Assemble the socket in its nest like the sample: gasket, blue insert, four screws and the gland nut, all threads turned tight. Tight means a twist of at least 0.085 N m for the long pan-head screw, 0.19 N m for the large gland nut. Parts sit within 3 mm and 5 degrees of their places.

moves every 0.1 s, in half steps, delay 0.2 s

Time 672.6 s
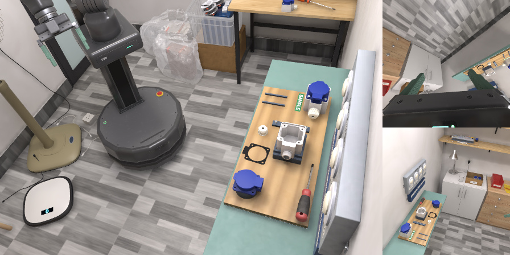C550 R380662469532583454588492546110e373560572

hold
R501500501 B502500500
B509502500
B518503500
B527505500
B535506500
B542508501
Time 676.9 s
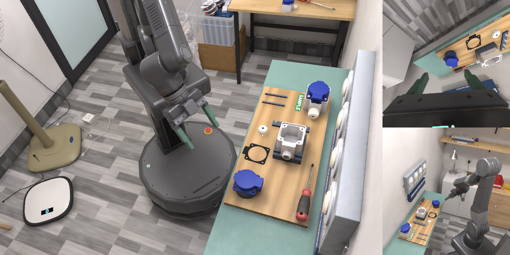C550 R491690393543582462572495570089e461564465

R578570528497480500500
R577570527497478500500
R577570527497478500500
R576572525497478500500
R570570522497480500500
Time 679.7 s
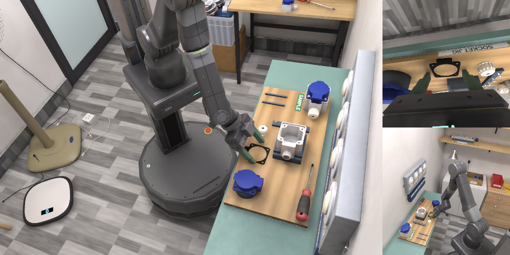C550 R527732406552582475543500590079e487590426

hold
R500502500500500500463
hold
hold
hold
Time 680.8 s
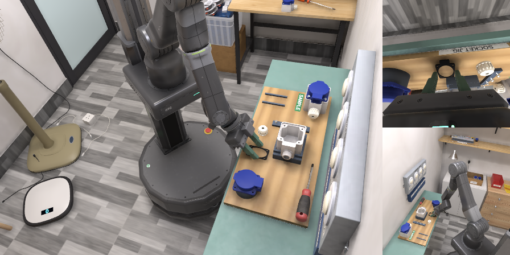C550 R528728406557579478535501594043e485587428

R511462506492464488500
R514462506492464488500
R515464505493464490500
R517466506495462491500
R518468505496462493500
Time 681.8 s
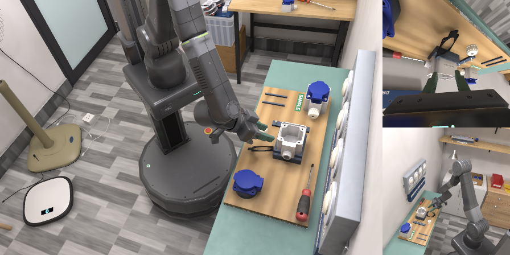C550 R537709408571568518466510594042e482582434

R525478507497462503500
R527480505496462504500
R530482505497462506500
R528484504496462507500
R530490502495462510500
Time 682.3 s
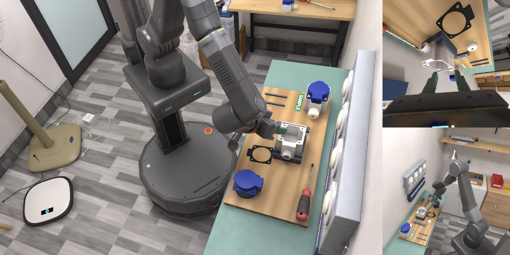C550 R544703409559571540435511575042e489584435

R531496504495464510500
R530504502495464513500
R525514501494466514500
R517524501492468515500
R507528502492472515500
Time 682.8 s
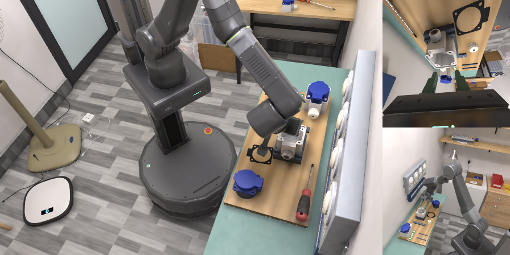C550 R552704410534578552413506548042e500590435

R501518501495482510500
hold
hold
R499498501
hold
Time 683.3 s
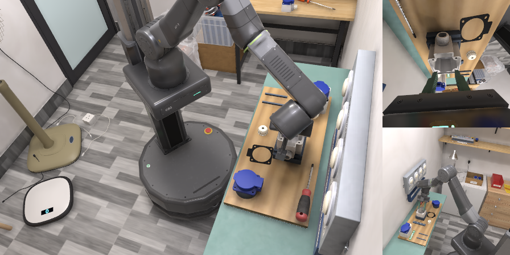C550 R553708410521582554407500536042e505594435

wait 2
R496474501500514500500
R490454501500526500505
R479456501500534500500
R473474500500536500512
R466490499500536500500
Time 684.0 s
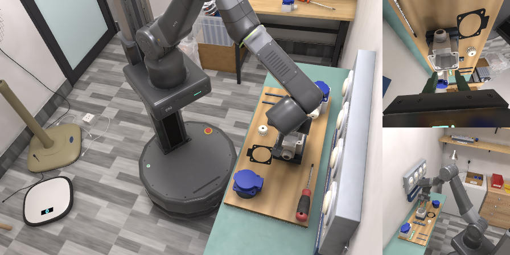C550 R552702410527582550412500547042e499588438

R465500500500536500506
R463506499500538500500
R465510500500538500507
R465516500500536500500
R466518499500536500506
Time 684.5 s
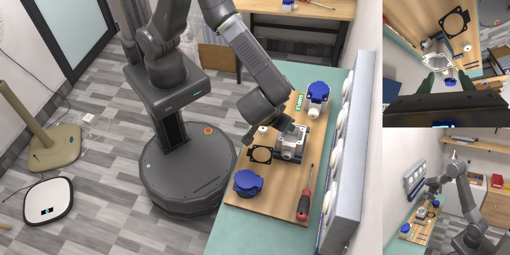C550 R543701409543582538434500575067e490581441

R468522497500538500500
R470524498500536500507
R473526498499536501500
R476528498499536501504
R479532498500538500500
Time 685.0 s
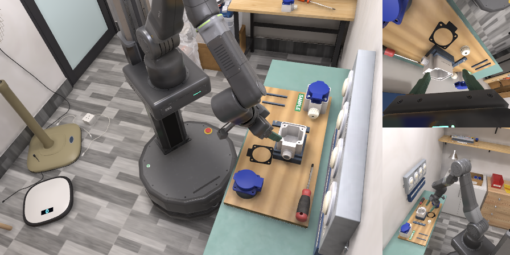C550 R535707408554582522463500593080e485579441

R480534496500538500500
R482534495500536500500
R486536497500536500500
R490538495500536500500
R495538494500536500500
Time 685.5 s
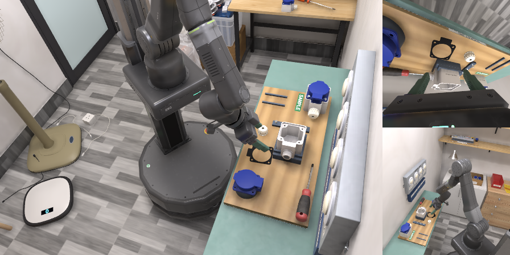C550 R530716407558582502497500600084e485581438

R497536494500536500500
R499532496500532500500
R499518499500518500500
hold
hold
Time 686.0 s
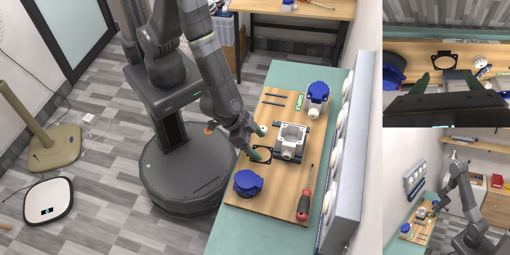C550 R529726405555582484528500596084e488585432

hold
hold
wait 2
R503512500500502500497
R504524499500502500495
R506530497
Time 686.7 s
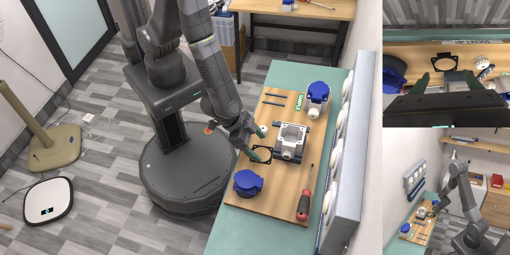C550 R529727405555582484529500596084e488586431

R504526499
R503516500
R500506500
hold
R499504501500500500463
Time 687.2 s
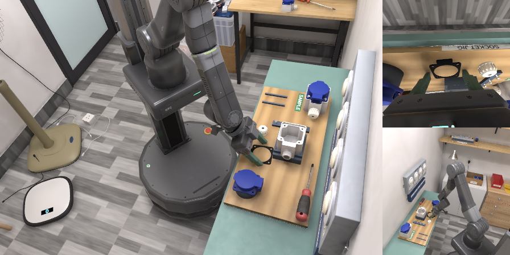C550 R531732404555582483529500596079e490591427

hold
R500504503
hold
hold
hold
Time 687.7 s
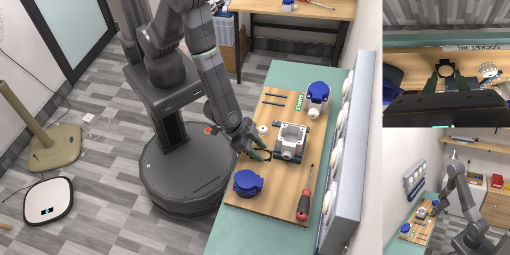C550 R530732404555582483529500596043e490591427

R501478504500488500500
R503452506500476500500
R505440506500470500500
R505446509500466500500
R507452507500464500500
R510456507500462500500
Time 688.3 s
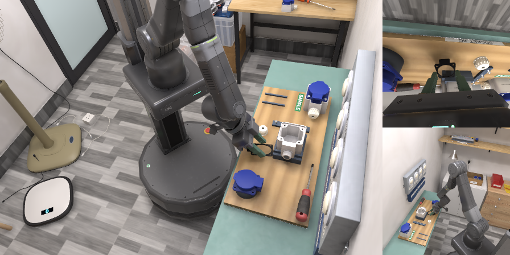C550 R531723405557582493512500599046e487584435

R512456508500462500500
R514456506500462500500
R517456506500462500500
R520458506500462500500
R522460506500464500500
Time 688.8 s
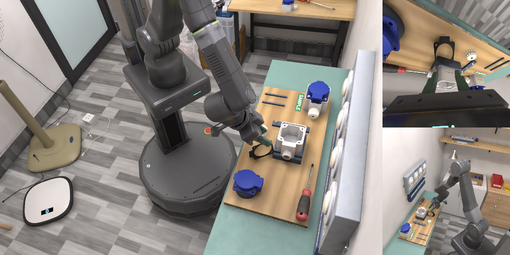C550 R535711407556582513477500597042e486580440

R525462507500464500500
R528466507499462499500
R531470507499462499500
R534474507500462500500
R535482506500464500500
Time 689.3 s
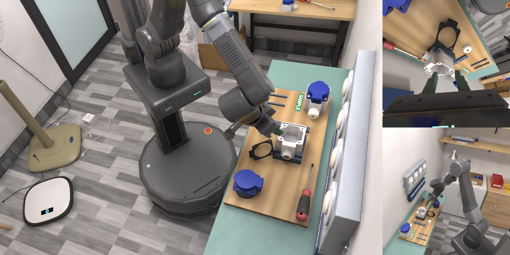C550 R542701408548582531445500583042e489580442

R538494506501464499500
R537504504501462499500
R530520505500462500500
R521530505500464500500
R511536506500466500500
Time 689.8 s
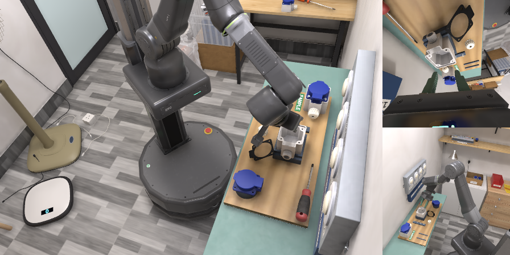C550 R551700409534582547419500559042e499587439

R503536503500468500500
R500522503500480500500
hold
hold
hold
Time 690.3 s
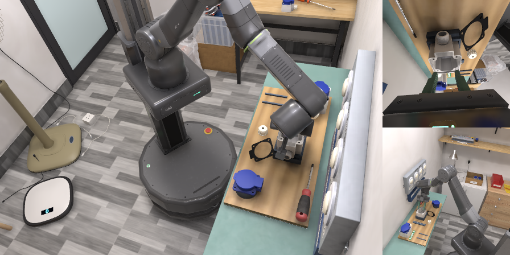C550 R554708410521582554407500536042e506594435

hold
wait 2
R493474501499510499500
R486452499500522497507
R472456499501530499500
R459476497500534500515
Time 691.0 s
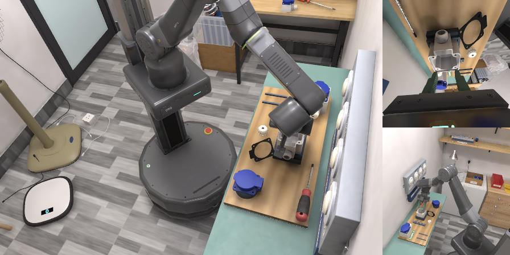C550 R553702410526582551410501544042e502590437

R452492495500534500500
R451500497500534500516
R452508495500536500500
R453512497500536500508
R453518497500536500500
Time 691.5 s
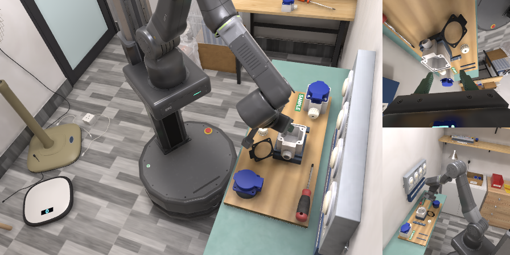C550 R541700408541582541429500570066e490582440

R456522497500536500508
R456528497500534500500
R461532496500534500500
R466536496500536500500
R473540498500536500500
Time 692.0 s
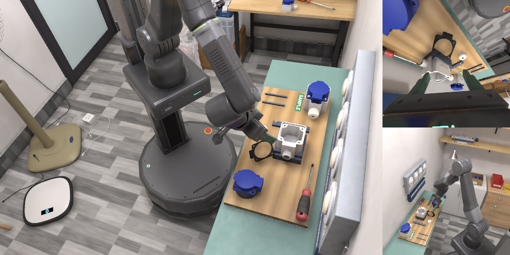C550 R529707407552581526456500590082e483579439

R482546498500534497500
R492548497499534499503
R503544497500534500500
R508538500500528500500
R506522500500516500500
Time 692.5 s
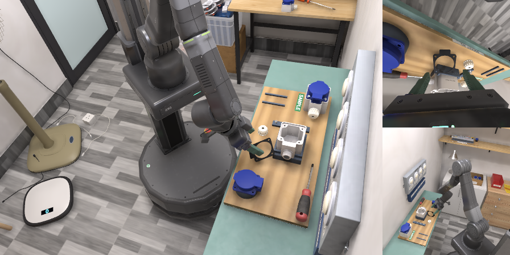C550 R526720406559581507487500599082e483583433

R501506501500506500500
hold
hold
hold
hold
hold
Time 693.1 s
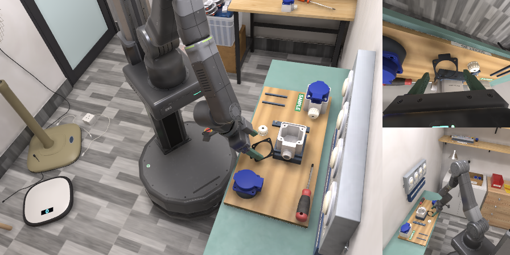C550 R527723406559581503495500600085e484585431

R506510503500500500496
R513522502500500500494
R514526501
R511522500499498501500
R508514500
R504508502
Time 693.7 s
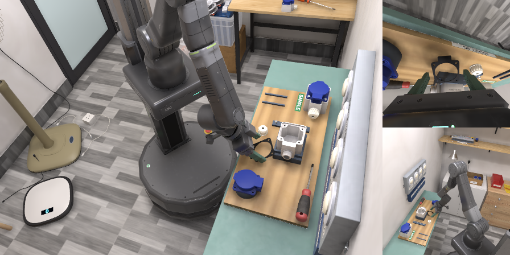C550 R530728406559581503494500600079e488589428

hold
hold
R500498503500500500463
hold
hold
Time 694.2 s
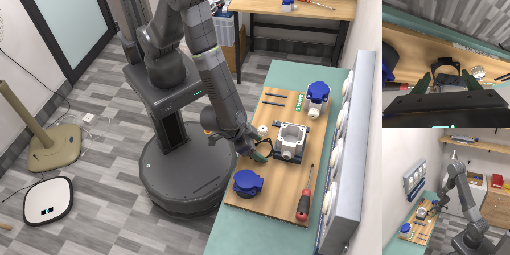C550 R530729406558581503494501600069e489590427

hold
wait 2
R491498503498498513500
R484500504498494527500
R483504499497494535500
R483508491496494537500
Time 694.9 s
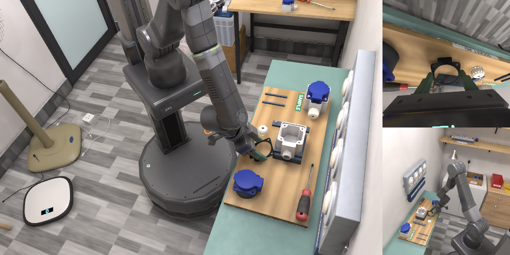C550 R529729406553585504492501600045e491588431

R490506493496496523500
hold
R497500500
R499498501
R499498501500500500475
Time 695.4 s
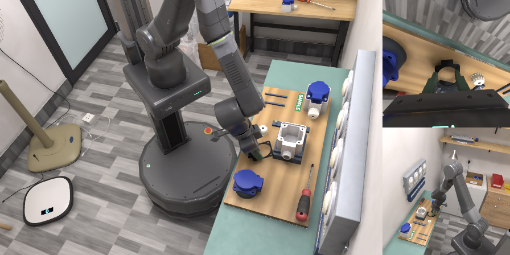C550 R527730405536593504489500599042e496588435

R500492503
R500486503500500497472
R504492507502500490500
R508502509502500485500
R507512507502500487500
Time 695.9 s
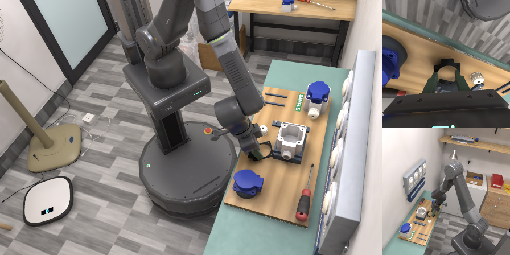C550 R527728405537593504489501599039e495587435

R501516504
R493516501
R485512498
R477506496
R473502498
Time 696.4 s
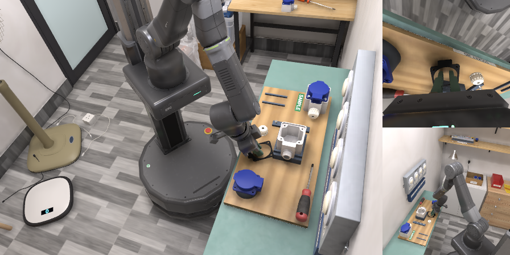C550 R528732406543590505489500599014e494590431

R473500498
R473500498
R482498498
hold
hold
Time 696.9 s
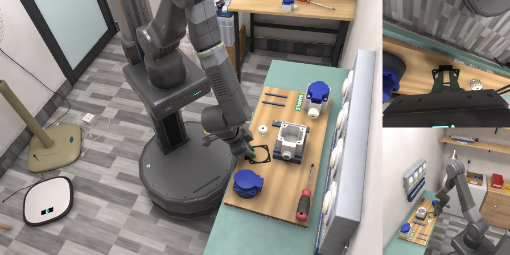C550 R521733405543590505489500599014e490589429

hold
R506480500500502494527
R514464501501506486540
R518466502502510479540
R521476502502510476540
R514488501502506485540
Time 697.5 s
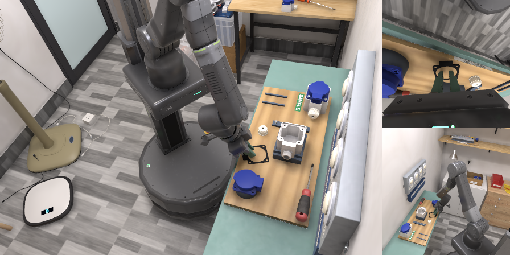C550 R523728405549587504492500600014e487587430

R504496502500502494540
R500498503499500499540
R500498503500500500540
R499498501500500500540
R499500501500500500530
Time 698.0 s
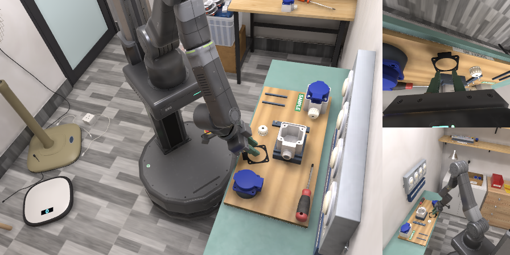C550 R525726405557582502496500600050e485587429

hold
hold
hold
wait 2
R503510503
R506522503500498500495
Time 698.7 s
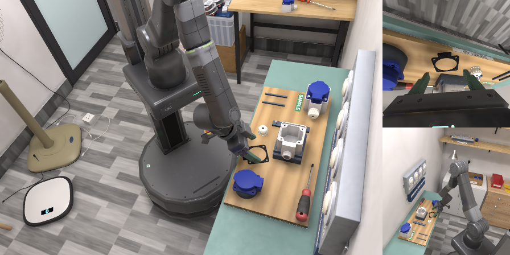C550 R525726405557582502496500600084e485587429

R506528503
R504526502
R504516502
R501508501
hold
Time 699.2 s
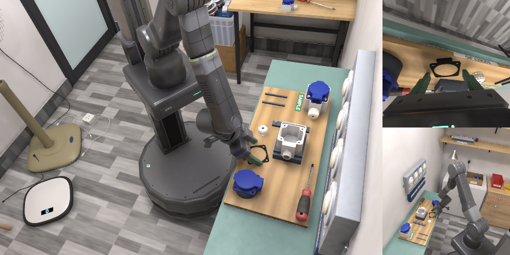C550 R527732405557582503495500600079e488592424

hold
R499500501500500500463
hold
hold
hold
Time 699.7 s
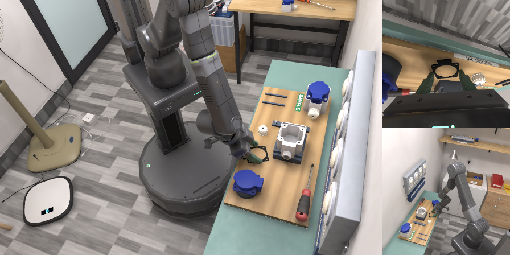C550 R527732405557582503495500600044e488592424

hold
hold
R497476506500486500500
R496448507500474500500
R494422508500470500500
R494414508500468500500
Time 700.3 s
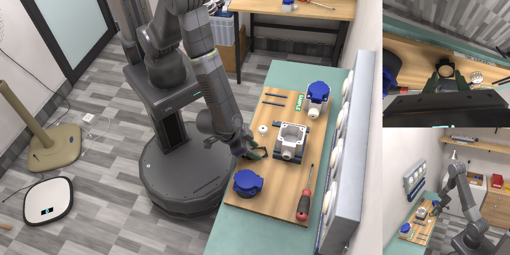C550 R526727406557582508485500599043e486589427

R497418508500468500500
R504430507500468500500
R520448506500466500500
R532464505500466500500
R544476506500464500500
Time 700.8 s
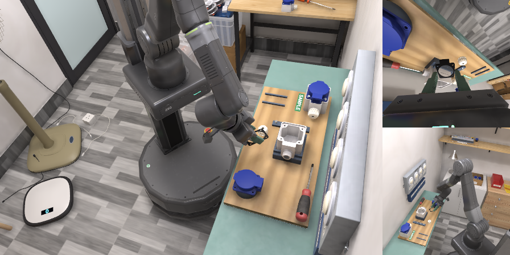C550 R527708407552582525456500590043e482579439

R546484506501464499500
R548488507501464499500
R546490506500464500500
R546494506500464500500
R546498506500466500500
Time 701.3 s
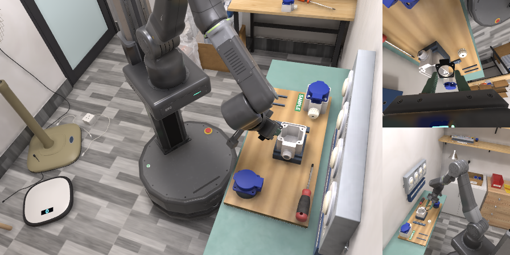C550 R540703408540582541429500570043e491583439

R545504504500466500500
R544508503499466499500
R537516504500466497500
R525522504501470499500
R513516502500484500500
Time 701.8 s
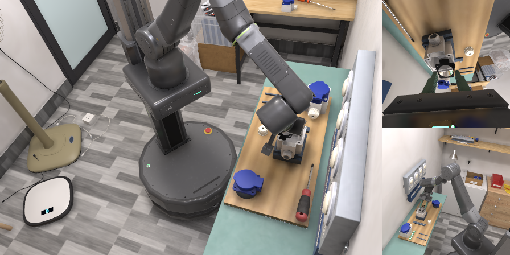C550 R552705409525582552410500544043e502591436

hold
hold
hold
hold
hold
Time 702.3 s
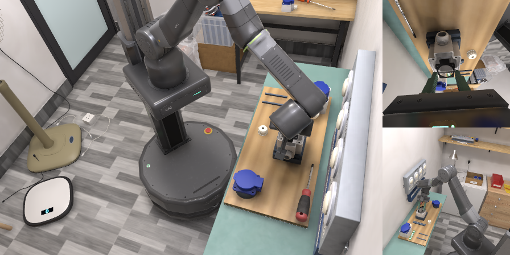C550 R554707410521582553407500537043e505594435

hold
R499512501
R499524501
R499524501500498500500
R499514501
R499506501
hold
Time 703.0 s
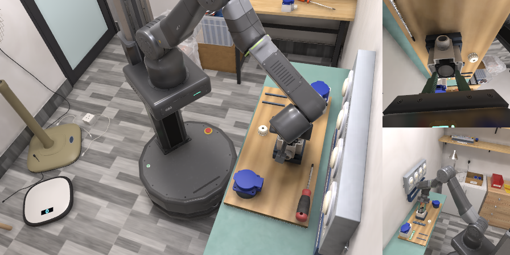C550 R554712410521582554407500536042e507596433

hold
R499498501
hold
hold
hold
R499498501500500500507
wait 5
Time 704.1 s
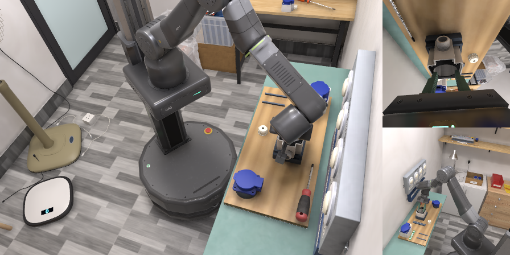C550 R554712410521582554407500536048e507596433

hold
R499496501
R499492501
R499488501
R497490500
R497494500
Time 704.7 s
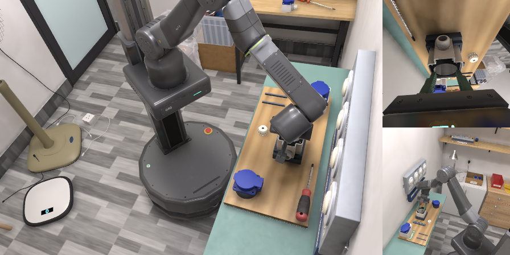C550 R554711410521582554407500537049e506596434

hold
hold
R489480494490490495500
R479466487482478492503
R471470481478472491500
R467486476478470491507
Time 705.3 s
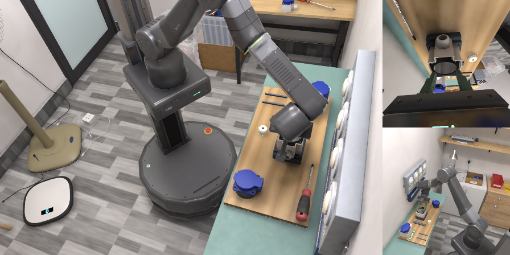C550 R552708408520584551405504532049e504592436

R466494475476470489500
R466496475476472489504
R466498475475472491500
R467500473476470492504
R466500475478470491500
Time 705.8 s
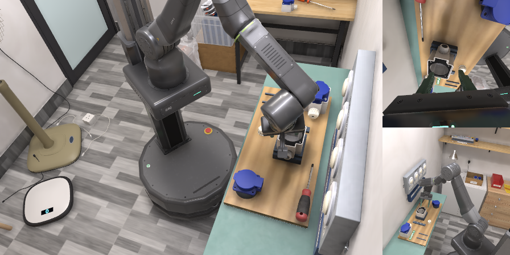C550 R544705402516592537401516503060e499587439

R467502473476472489504
R467502473476472489500
R467502476478472491504
R468502475478472491500
R468502475476472489504
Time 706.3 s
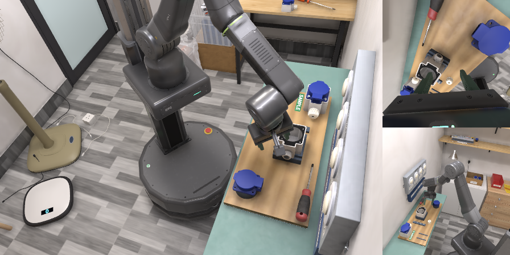C550 R535705394517596521407523472072e494583441

R468504475475470491500
R468504475475470491504
R470504473478472491500
R468504475478472491500
R468506475476472489500
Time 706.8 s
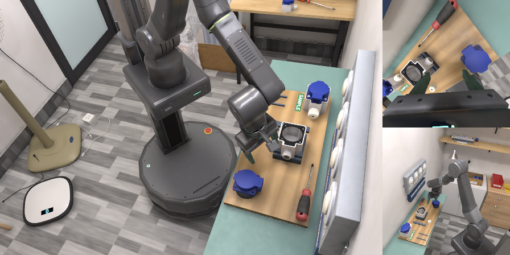C550 R527707387523597505421522443080e489580441

R470506476476472489500
R471506475478472491500
R473508476478470491500
R474510478476470489500
R474512478476472489500
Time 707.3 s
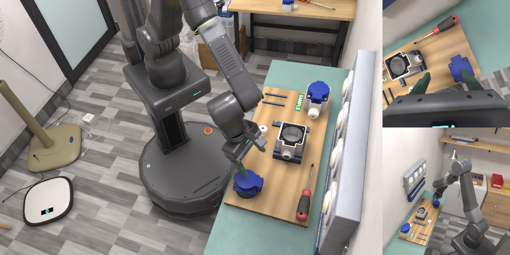C550 R519709380532594492441514421080e483579439

R479516481478474491500
R485518484479476492500
R492512491487484495500
hold
hold
